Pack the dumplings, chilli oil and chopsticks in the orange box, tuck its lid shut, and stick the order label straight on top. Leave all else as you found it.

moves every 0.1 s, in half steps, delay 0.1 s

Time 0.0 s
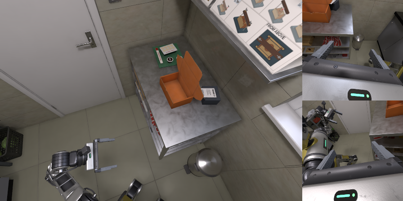C562 R563658209431542559571519568110e597702148 L457679272583552520517510402110e375711251

hold
R494494500501500498500 L504486501501504492500
R481486499501502496500 L510462502503508482500
R468478501503504493500 L516436502503514469500
R458472499504506489500 L519416501505518459500
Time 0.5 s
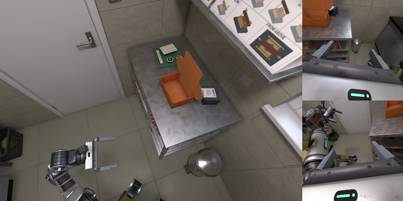C562 R560656209433543560572517568110e597700148 L459673273588544517514510402110e375712252

R453468499504508489500 L516404502505522453500
R451468499506510489500 L511398500506522451500
R451470499508512490500 L507394498505522453500
R451472499509512488500 L501392496505524453500
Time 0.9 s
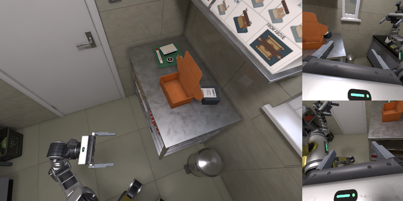C562 R550650209441546566577508563110e599691146 L462653273599511504502510401110e378711256

R451474501509514488500 L498388495505526453500
R450476502510516491500 L496384494503526452500e508470531
R448476506512520492500 L498382493502526456500
R451478511512522492500 L502384490500526461500
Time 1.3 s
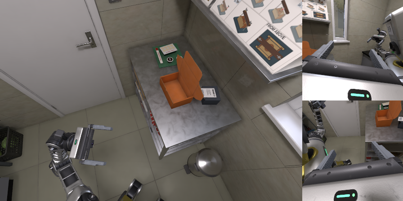C562 R540645209453546575584497554110e600680145 L461628272596478485488514402110e380706263

R460484515508520495500 L509402488500522472500
R475490516507516498500 L517430489500516483500
R483494517504514500500 L521448489499514491500e494442511
R485496516504514500500 L521454489498512493500
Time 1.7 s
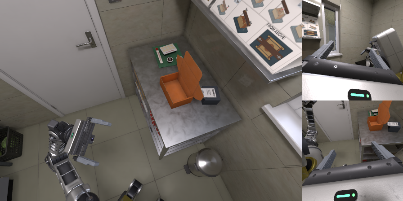C562 R532642212466543584591491541110e600669150 L464610270588462471476517404110e381693269

R487496517503514499500 L525460490499508497500
R492498521502512501500 L534468489499506504500e519460524
R495500524501512503500 L541476488499504508500e537472538
R497502525501514503500 L544480487499502508500e546478541
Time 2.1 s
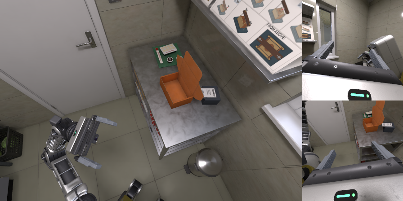C562 R530641216475542587594491531110e600663156 L470602268586462466470516406110e382682272

R499504530500516500500 L552486487499500515500
R506508541497520501500 L575498488496496526500e551456534
R513514552496524505500 L595518491497488537500e551444530
R518520554496524505500 L597540504496480544500e531442514
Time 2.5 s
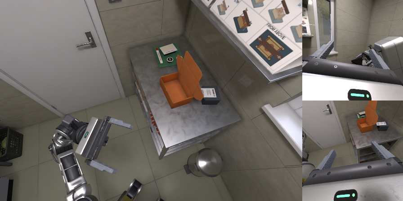C562 R530642224487542590598492518110e598657162 L484600265591475467469510405110e393675281

R521526551495524502500 L583556518496474544500
R524528550493522502500 L566568534495470543500
R525530548493520502500 L554574544493466540500
R528534545491520501500 L539578555492464538500
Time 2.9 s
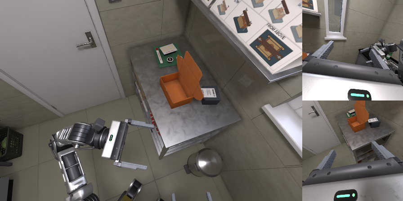C562 R535648235501546589600495502110e597655169 L501613269599505486486500401110e399664283

R529536541492520499500 L523576562493462536500
R530538539492520499500 L511576568492458533500
R530540535494518500500 L499574570493456529500
R530540533492518499500 L487572574492456527500
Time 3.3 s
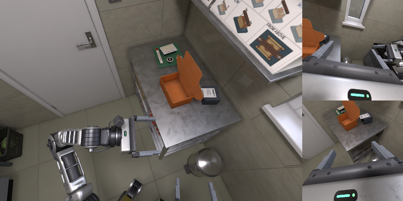C562 R541656244514552584599495487110e596656175 L506629283594530514516494401110e400660282

R529540530493516497500 L479566573492456522500
R525534524494514498500 L474554563493462519500
R520526516496510499500 L479538545497472514500
R510514508 L487518523500486506500
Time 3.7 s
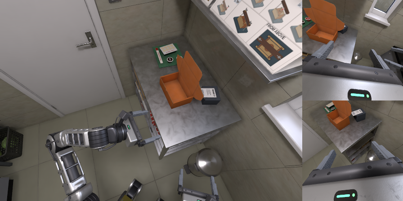C562 R547664250524556580597493477110e596659178 L502642297581546537545494411110e399659281

R503504503498502499500 L495506507499496502500
L500500500
hold
B500500501
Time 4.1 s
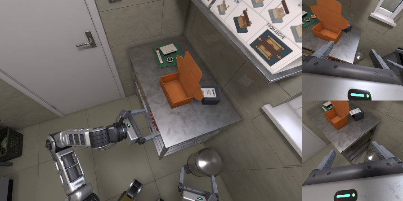C562 R548665251525556579597492475110e596659179 L501644299578547540548495413110e399659281

B502500506
B504500515
B507500525
R499500502 L497500501 B509500534
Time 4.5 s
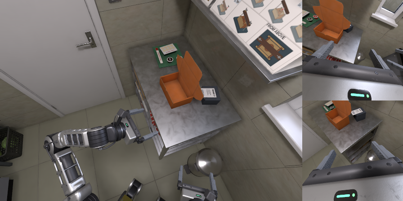C562 R547665254523556579597492478110e596659182 L498643300577547543551495414110e397659281

B512501543
R497500501 L497500501500498500500 B514501551
B516501559
B517501565
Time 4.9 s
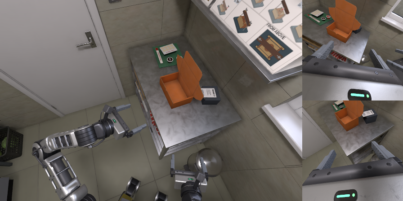C562 R538665268512556582599492492110e597659202 L483643307570547553563495422110e387659274

B518501571
B520501575
B521501578
B522502580
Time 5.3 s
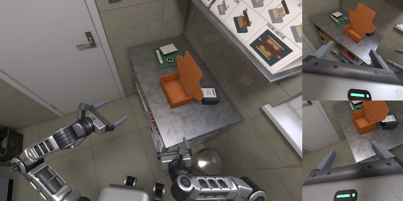C562 R520665287494556582599492513110e593659234 L459643314557547567578495438110e372659261

B522502582
B522502582
B521502581
R500500500 B520501578
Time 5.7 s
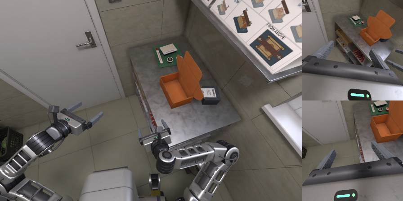C562 R496665304474557578593492537110e579659270 L430643315539547579591495458110e359659243

B519501574
B519501570
B518501565
B516501558
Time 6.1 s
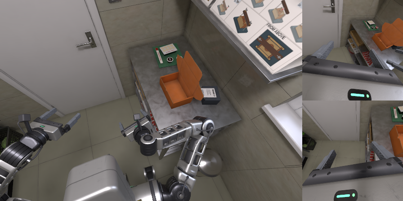C562 R472665314458556571582492556110e560659299 L405643309521547586598495479110e351659224

B513501550
B511501542
L502500501 B509500534
R502500501 B506500524
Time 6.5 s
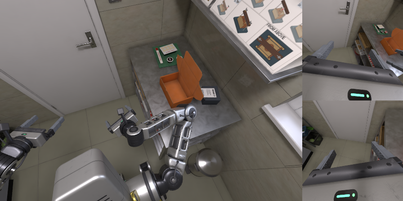C562 R455665317448557564574492567110e542659316 L389643303508547588600495493110e348659209

B504500515
R503500499 L502500501
B505500500
R502500501 B512500496
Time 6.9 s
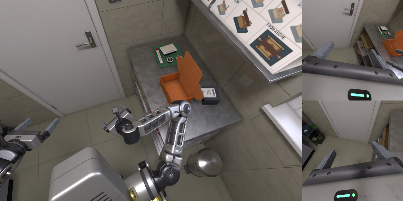C562 R451665317445556562571492570110e537659322 L385644301505547588600495497110e348659205

B522500495
B530500494
B538500493
L500500500500502500500 B544499491
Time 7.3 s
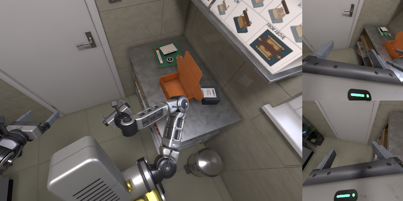C562 R448665327446556563572492569110e535659328 L382643312506547588600495496110e344659214

B551499489
B557499488
B561500487
B565499486
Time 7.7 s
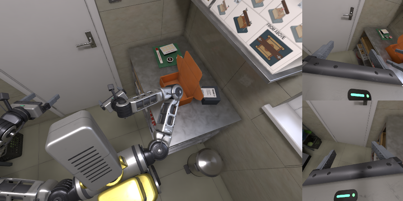C562 R442665348449556565574492566110e529659345 L376643335510547588599495491110e335659237

B568499485
B570499485
B571499485
B571499485
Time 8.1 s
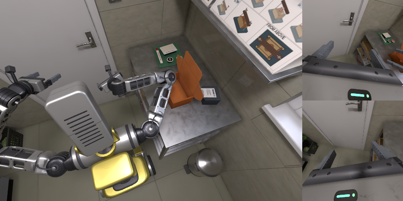C562 R435665376451556567577492563110e522659369 L368643366514547587599495487110e323659270

B570499485
B568499486
L500500500 B565499486
B561499487
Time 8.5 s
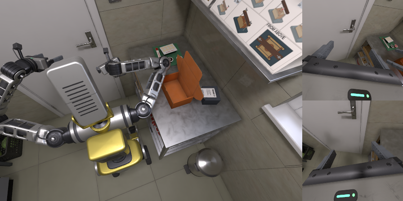C562 R429665405454556569580492560110e516659394 L362643398518547586598495483110e313659304

B556500488
B550500489
B543500491
B536499492
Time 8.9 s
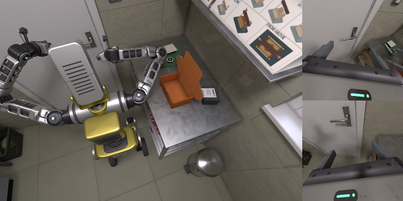C562 R426665428457557570582492557110e512659415 L359644423521547586598495479110e306659332

B529500494
B521500496
B512500498
B504500497
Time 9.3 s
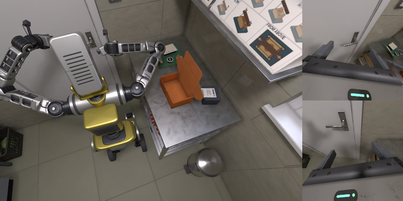C562 R424665439458557571583492555110e510659426 L357644435522547585597495478110e302659347

B500500490
B500500476
R502500501 L502500501 B502500461
B502500448
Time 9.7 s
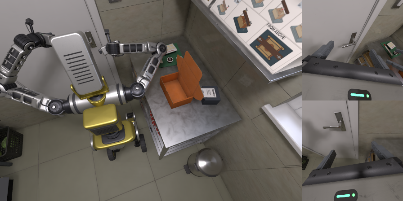C562 R428665439460556572585492553110e512659424 L360643437525547585597495474110e302659352

B502500439
L502500501 B502500432
B503500428
R502500501 B503500427
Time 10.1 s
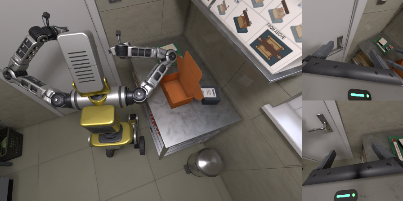C562 R449665438476556579594492534110e527659409 L383643450542547578589495455110e307659375

B502500430
B502500436
B502500445
B501500457
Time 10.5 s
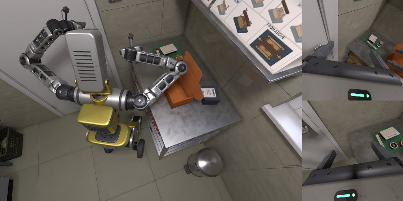C562 R470665433492556582599492515110e540659387 L407643458556547568579495438110e318659400

R497500501 L498500499 B501500470
B500500485
R497500501 L496500500
B500500500
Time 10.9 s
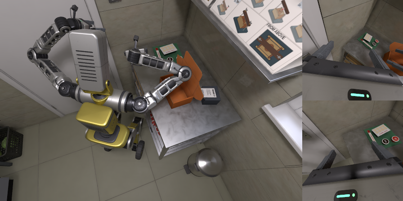C562 R477665430498556583599492507110e545659377 L417644460561547563574495432110e325659411

B501500498
B500500495
B500500493
B500500492
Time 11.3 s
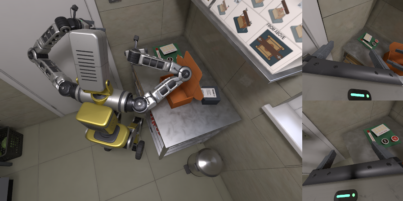C562 R477665429499556583599492506110e545659376 L417644460562547563573495432110e325659412

B501500491
B501500489
B500500488
B500500487
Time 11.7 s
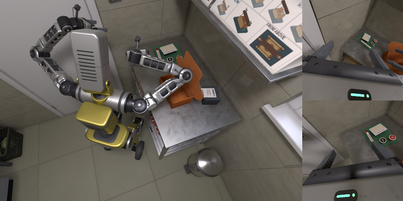C562 R480665428502556583600492504110e546659373 L421644461564547561571495430110e328659415

B500500486
B501500485
B501500484
B500500484
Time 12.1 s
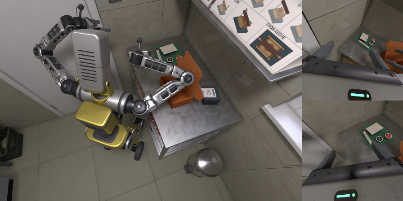C562 R484665426505556582600492499110e547659369 L426643461566547558568495427110e331659419

B500500483
B500500483
B501500482
B501500482
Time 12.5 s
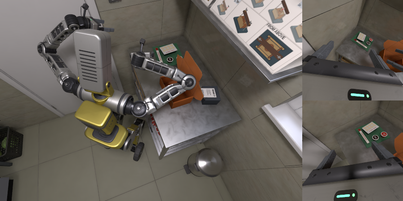C562 R488665423509556582600492494110e549659363 L433644461569547555564495423110e335659424

B501500482
B500500483
B500500483
B501500483
